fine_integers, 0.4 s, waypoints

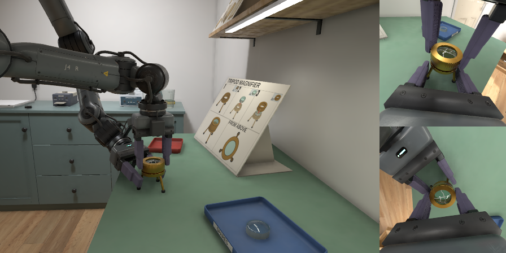R 354 -103 73, 0 0 -100, 100 7 0, 59. L 348 -91 28, 43 -83 -37, -89 -46 0, 65. Base. Camera 218 -729 317, 34 91 -23, 94 -34 2
35407,-10278,7339,-21382,-22956,-10,5897,34778,-9127,2807,18840,-11450,12799,6531,0,0,0

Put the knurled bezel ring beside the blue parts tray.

35511,-10238,7346,-9668,-29887,57,4703,34709,-9045,2482,18886,-11498,12727,5400,13,26,0
